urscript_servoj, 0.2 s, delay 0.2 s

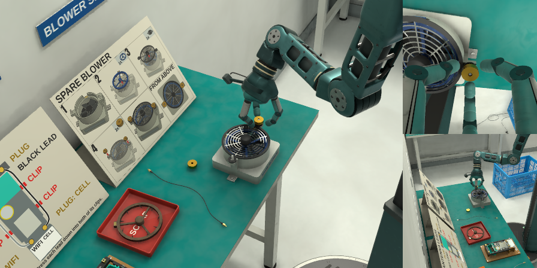R joints 5 5 90 40 -98 87, 406 41 90, 1 0 -100, 3 -100 0, 36, tips 0 -26 152, 23 13 152, -23 13 152. Torso joints 837. Camera -400 712 1076, 61 -36 -70, -57 -82 -7
servoj([0.0914, 0.0824, 1.5710, 0.6989, -1.7043, 1.5230])
rq_move(193)
set_thumb([0.000, -0.026, 0.152])
set_index([0.023, 0.013, 0.152])
set_middle([-0.023, 0.013, 0.152])
set_torso([0.837])

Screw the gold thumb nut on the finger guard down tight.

servoj([0.0638, 0.1724, 1.4548, 0.6427, -1.9330, 1.2002])
rq_move(192)
set_index([0.023, 0.014, 0.152])
